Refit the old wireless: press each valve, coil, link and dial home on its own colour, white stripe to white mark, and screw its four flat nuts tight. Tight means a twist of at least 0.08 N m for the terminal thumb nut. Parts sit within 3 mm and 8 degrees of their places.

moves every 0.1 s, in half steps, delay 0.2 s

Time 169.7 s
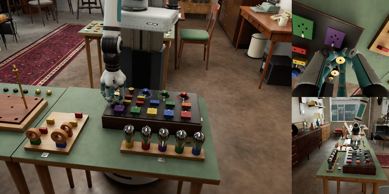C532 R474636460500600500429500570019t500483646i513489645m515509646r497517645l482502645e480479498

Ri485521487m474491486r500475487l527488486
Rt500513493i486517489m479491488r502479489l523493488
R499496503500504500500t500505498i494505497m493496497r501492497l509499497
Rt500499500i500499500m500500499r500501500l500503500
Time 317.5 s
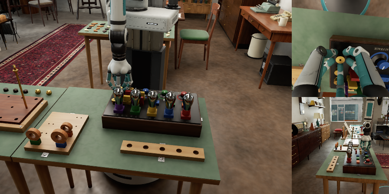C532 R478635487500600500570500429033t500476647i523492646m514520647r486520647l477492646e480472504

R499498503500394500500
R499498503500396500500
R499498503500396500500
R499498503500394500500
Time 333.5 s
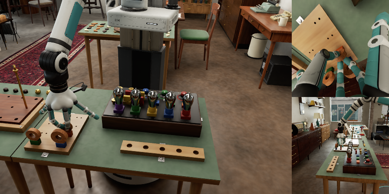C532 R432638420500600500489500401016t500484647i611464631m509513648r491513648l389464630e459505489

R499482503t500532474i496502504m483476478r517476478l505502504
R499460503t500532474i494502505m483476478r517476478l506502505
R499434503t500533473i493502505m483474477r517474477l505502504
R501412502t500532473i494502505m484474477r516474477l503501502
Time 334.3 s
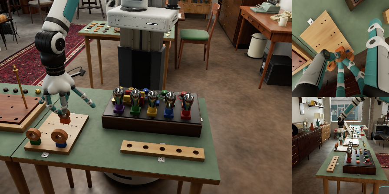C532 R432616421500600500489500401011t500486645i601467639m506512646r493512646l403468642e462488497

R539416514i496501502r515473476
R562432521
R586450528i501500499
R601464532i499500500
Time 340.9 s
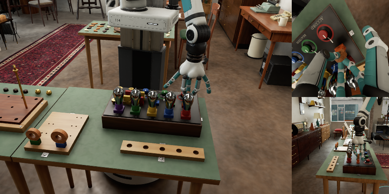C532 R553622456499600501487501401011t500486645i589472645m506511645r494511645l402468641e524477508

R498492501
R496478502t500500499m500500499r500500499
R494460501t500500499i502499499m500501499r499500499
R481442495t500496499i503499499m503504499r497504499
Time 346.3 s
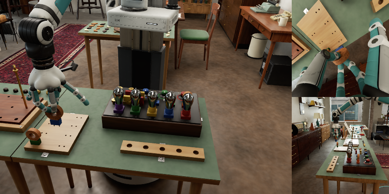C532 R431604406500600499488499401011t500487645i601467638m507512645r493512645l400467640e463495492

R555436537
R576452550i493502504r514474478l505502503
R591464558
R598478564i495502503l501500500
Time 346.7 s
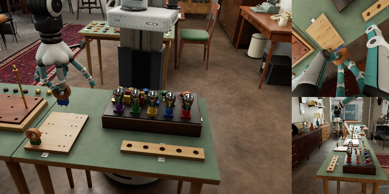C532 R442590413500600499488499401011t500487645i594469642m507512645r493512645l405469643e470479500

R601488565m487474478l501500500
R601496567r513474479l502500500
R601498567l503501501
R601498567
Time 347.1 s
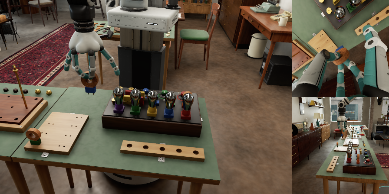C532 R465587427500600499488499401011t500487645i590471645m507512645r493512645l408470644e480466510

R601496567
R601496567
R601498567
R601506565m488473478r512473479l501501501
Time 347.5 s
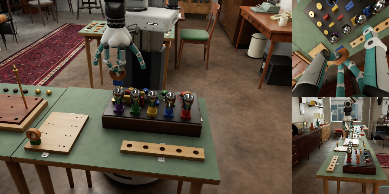C532 R487587441499600499488499401011t500487645i590471645m507512645r493512645l410471644e489459520

R598512564
R592524560
R580538554
R559548540
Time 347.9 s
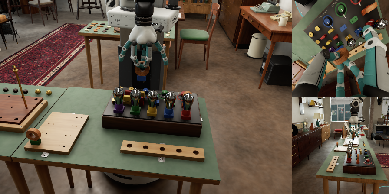C532 R509590455499600499488499401011t500486645i590471645m507511645r493511645l411471645e497455526

R537552525
R518548516
R506538508
R502520504
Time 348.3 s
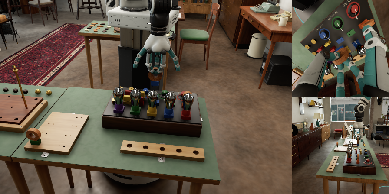C532 R519601461500600500488500401011t500486645i590471645m507511645r493511645l411471645e502458522

Rm489472478r511473479
hold
hold
R496514502502498499500
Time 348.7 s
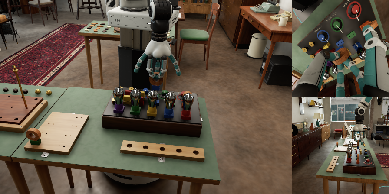C532 R519604461500600500488500401011t500486645i590471645m507511645r493511645l411471645e503460520

R496532502503498501500
R498542501503498501500
R499542503503498501500
R497536503
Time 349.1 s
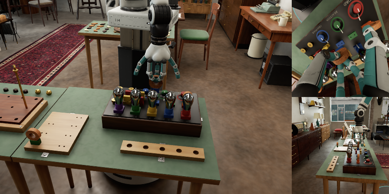C532 R519610461500600502489502401011t500486645i590471645m507511645r493511645l411471645e504463515

R499526503m490472479r510473480
R499516503
R499510503
R499508503
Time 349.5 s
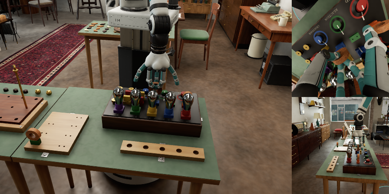C532 R519617461499600502490502401011t500486645i590471645m507511645r493511645l411471645e505467511

R499508503
hold
R497500503
hold
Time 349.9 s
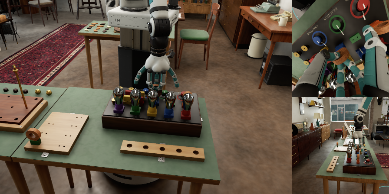C532 R519619461499600502490502401011t500486645i590471645m507511645r493511645l411471645e506468510

hold
R498504501m491472479r509473480
R499512503
R499516503
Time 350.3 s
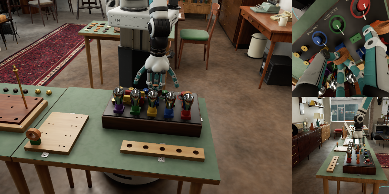C532 R519619461499600502490502401011t500486645i590471645m507511645r493511645l411471645e506468509

R499516503
R500522504
R498526505m483476478r517476478
R497528503
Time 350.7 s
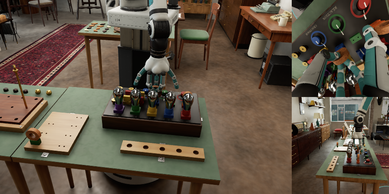C532 R519620461499600502490502401011t500486645i590471645m507511645r493511645l411471645e506469508

R497532503
hold
hold
R499520503
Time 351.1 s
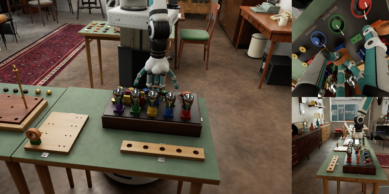C532 R519621461499600502490502401010t500487644i590471645m506512644r494512644l411471645e506470508

R499512503
R499506503
R499500503
R499496503
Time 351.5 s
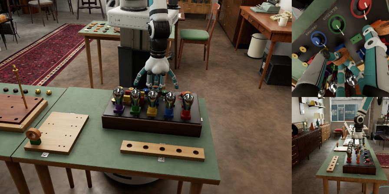C532 R519620461499600502490502401011t500487645i590471645m506512645r493512645l411471645e506469508

R499494503
hold
hold
R499494503500502500500t500518488m491486490r509486490
Rt500499500m500499500r500499500
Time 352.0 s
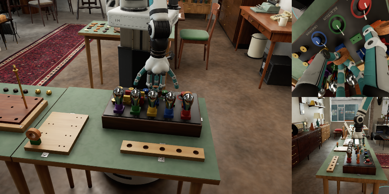C532 R519620461499600502490502401011t500487645i590471645m506512645r493512645l411471645e506469509

Rm500501500r499500500
R499494503500498500500r500500499
R497478503t500501499m500500499r500500499
R496458502t500500499m500500499r500500499
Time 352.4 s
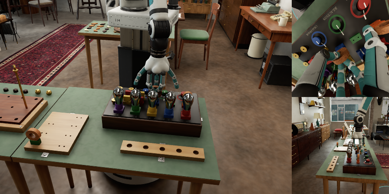C532 R519620461499600502489502401016t500484646i590471645m508514646r492514646l411471645e506469509

R486440497t500496499i502500499m503503499r497503499l498499499
R471432489t500491500i512496493m506507500r494507500l488496493
R447440478t500491501i513496492m507507501r494507501l487495492
R425456467i513496492r495505502l487496492
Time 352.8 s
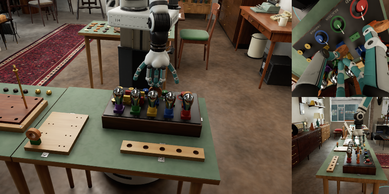C532 R517610460499600502490502401018t500483645i590471645m508515645r491515645l410471645e502462516

R405476458t500497501i512496491l488496491
R394492452i510497493r498501501l489497492
R389504450498502501500i508497493m501500501l491497493
R390510452
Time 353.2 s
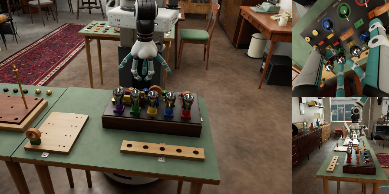C532 R499602452500600503490502401034t500475646i606466635m514521646r486521646l395466635e493462515

R390514452
R390516452498500501500i502499498
R390514452
R390514452
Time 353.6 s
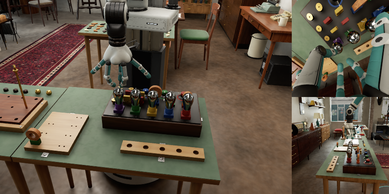C532 R475605441500600502489502401035t500474646i612464630m515521647r485521646l388464630e482468508

R390514452
R390514452
R390514452498502501500
R390516452
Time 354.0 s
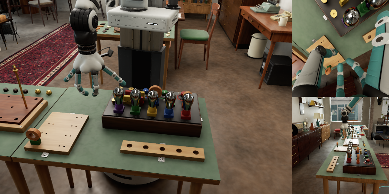C532 R451608430500600502489502401035t500474646i613463629m515521647r485521646l388464630e470478501

R391518451
R391522451496500502500
R397532453
R405544458
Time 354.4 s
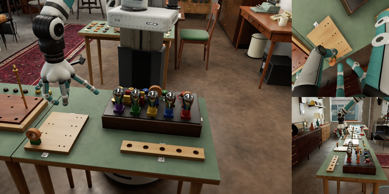C532 R428612419500600501488501401035t500474646i613463629m515521647r485521646l388464630e459494495

R422558466
R441566475498500501500
R468568486
R486562493
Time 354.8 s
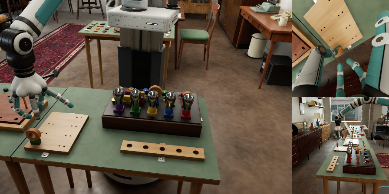C532 R408623410500600501488501401035t500474646i613463629m515521647r485521646l388464630e450517490

R497548499
R501532502
R501514502
R501504502
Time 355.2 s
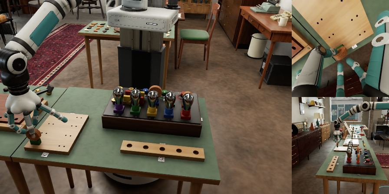C532 R405636409500600500488500401035t500474646i613463629m515521647r485521646l388464630e448528489

hold
hold
R501498502500502500500t500501500m499498500r501499500
Rt500504500m497496500r503496500
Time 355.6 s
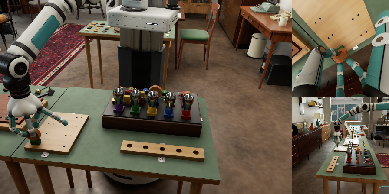C532 R405637409500600500488500401035t500474646i613463629m515521647r485521646l388464630e448529489

Rm497496500
Rt500504500m497496500r503496500
R501496502500498500500t500504500m497495500r503496500
Rt500504500m497495500r503496500
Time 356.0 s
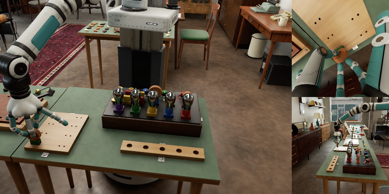C532 R405637408500600500488500401027t500478646i613463629m513517647r487518647l388464630e449529489

Rt500504501m496495500r503496500
Rt500504501m496495500r503496500
R500498504t500505500m496495499r503496500
R500496504t500501500m499499499r503495500
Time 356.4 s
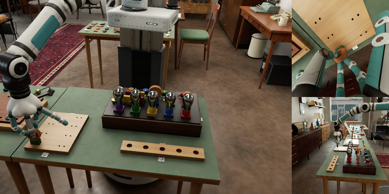C532 R405637408500600500488500401017t500482647i613463629m509513648r490513647l388464630e449529489

R499480503t500508496i499500501m495493496r504495497
R501460502t500521486i496501504m488483487r511485488l502500501
R501434502t500532476i494502505m483476480r516478480l505501504
R502412504t500532475i494502505m483476479r515477479l507502506
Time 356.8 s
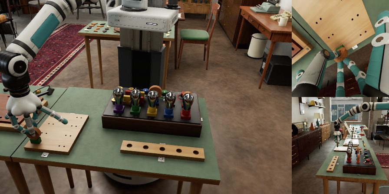C532 R405633408500600500488500401012t500484647i612463629m508511647r493511647l389464631e449525489

R502392504t500532475i494502505m483475478l506502505
R502384504t500533474i494502505m483474477r515476478l504502503
R507388506t500533473i494502505m483473476r516475477l503501502
R517400510i494502504
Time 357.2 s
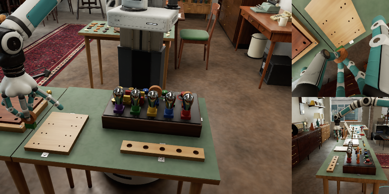C532 R405612409500600500488500401010t500485646i605465636m506511646r494511646l398467638e450510492

R540416517t500534473i494502504
R561432524i494502504m484472476l498499499
R582450534t500534472i494502504r515474477
R598464540
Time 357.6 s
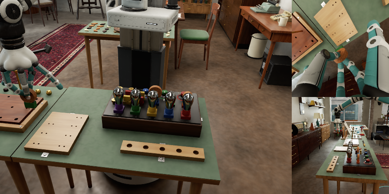C532 R413593412500600500488500401010t500486646i598468641m506511646r494511646l403468642e456492497

R609478544
R611488545
R610494546m485472475r514474477l501500500
R609496544
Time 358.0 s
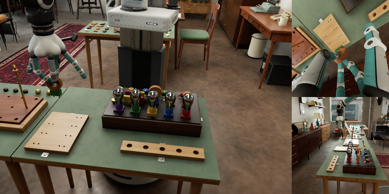C532 R436588420499600500488500401010t500486646i594469643m506510646r494511646l400467640e467476504

R609498544l502501501
R610498546m485471476r514473477l504502502
R610498546l505502503
R609498544
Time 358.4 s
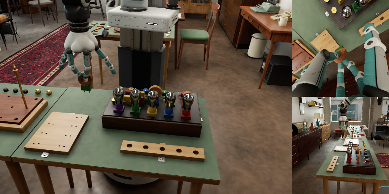C532 R460588430499600500488500401010t500485646i594469643m506510646r494511645l402468641e478466511

R609498544l505502502
R610496546
R610496546
R609498544m486471475r513473477l502501501
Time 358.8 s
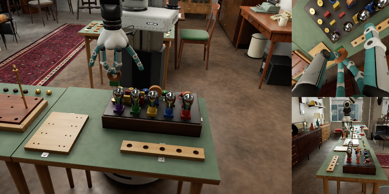C532 R485588439499600500488500401010t500485646i594469643m506510646r494510645l409471644e488460518

R609498544
R607500545499500498500
R607506545
R607514545
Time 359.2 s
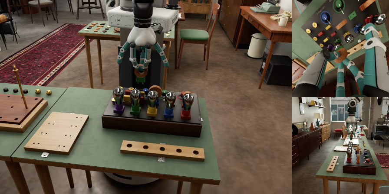C532 R509588448499600500488500401010t500485646i594469643m506510646r494510645l411471645e497457523

R598524540
R583538536m487470476r512473477
R560548526
R538552518
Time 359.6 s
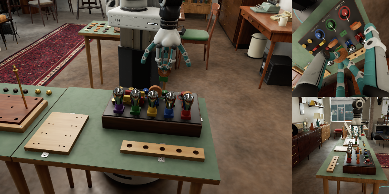C532 R530594456499600500488500401010t500485646i594469643m506510646r494510645l411471645e506458524

R520548511
R507536506
R502518504
R499504503
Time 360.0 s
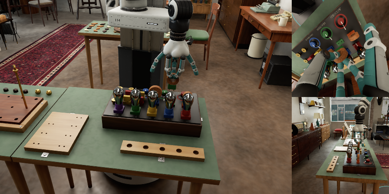C532 R536604458500600500488500401010t500485646i594469643m506510646r494510645l411471645e511462518

hold
hold
R496514502m488470476r511473478
R496532502502502499500
R496542502501504497500
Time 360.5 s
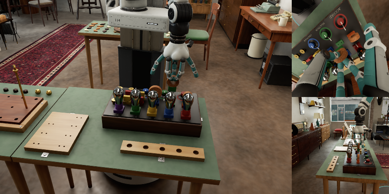C532 R536605458500600500488500401010t500485646i594469643m506510646r494510645l411471645e511463517

R496540502501504497500
R496534502
R498526501
R499516503
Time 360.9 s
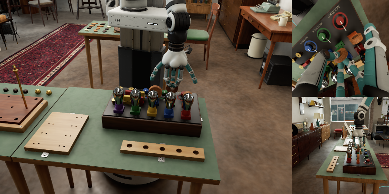C532 R536614458501600501486501401010t500485646i594469643m507510646r494510645l411471645e513468511

R499510503
R499508503m489470476r510472478
R499508503
hold
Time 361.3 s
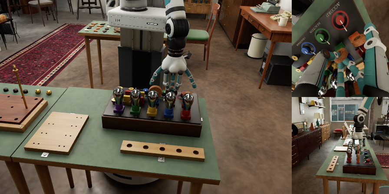C532 R536618458501600501486501401010t500485646i594469643m507510646r494510645l411471645e514470509

hold
hold
R499506503
R499512503
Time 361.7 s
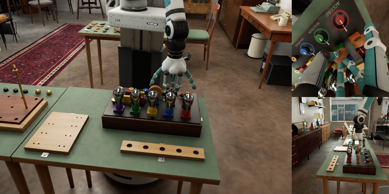C532 R536619458501600501486501401010t500485646i594469643m507510646r493510645l411471645e514471509

R499516503
R499518503
R499524503m481474475r517475477
R497528503
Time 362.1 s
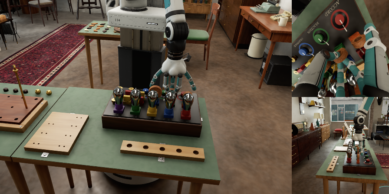C532 R536621458501600501486501401010t500485646i594469643m507510646r494510645l411471645e514472508

R497530503
R497532503
hold
R496532502
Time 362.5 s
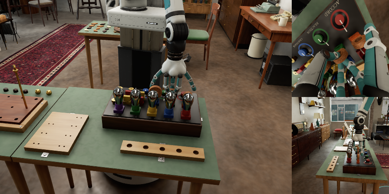C532 R536622458502600501486501401009t500486645i594469643m505510645r495511645l411471645e515473507

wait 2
R498520501
R498512501
R496504502
R496498502
R498496501
